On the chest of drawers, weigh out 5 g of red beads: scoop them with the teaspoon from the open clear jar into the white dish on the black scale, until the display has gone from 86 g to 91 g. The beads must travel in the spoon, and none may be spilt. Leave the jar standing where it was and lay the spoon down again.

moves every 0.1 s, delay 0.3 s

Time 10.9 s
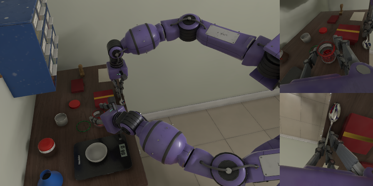C543 R470694464500600500404500473008e551614477 L453685412437550560570501572056e563655331

R522475465506520498500 L528488470492523516500
R525477462507522497500 L530490469492525517500
R526479460507523496500e494486487 L530490469492526518500e514511468
R526479459507524496500e493485484 L529490468491526518500
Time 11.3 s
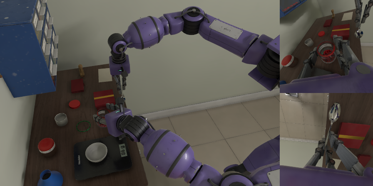C543 R475682456500600506400501490008e554607479 L461677404443546568581517556056e566657315

R526479459506524496500 L529490468491525518500
R526479459506523495500 L530489468492525518500
R526479459505523494500 L530491468492525517500
R526479459505524493500 L527492470492523516500
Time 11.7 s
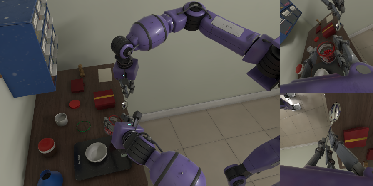C543 R487672438508599515403504525008e552600475 L474672390459543581587546519056e572661299

R526479459504524493500 L523492474493520514500
R526479458504524493500e492489477 L518494481494516511500
R527479458503524492500 L513495486496512508500
R526479458502523492500 L507498493
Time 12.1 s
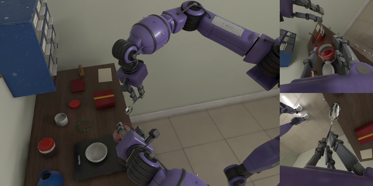C543 R499662421521596519419507558008e548597466 L487668376478546586571568483056e576660289

R526479458502523492500 L501500498500502501500
R526479458501524492500
R526478458500524492500
R526478458499524492500e500491491
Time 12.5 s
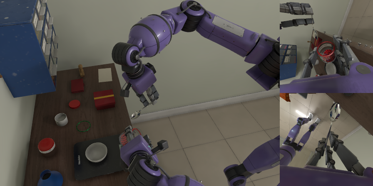C543 R511652402537592513446510584008e545593456 L493666369487549586558574467056e577658286

R525479458499523492500e501491493
R521481461499522492500e501493495
R516484465498520493500
R508490474498516494500
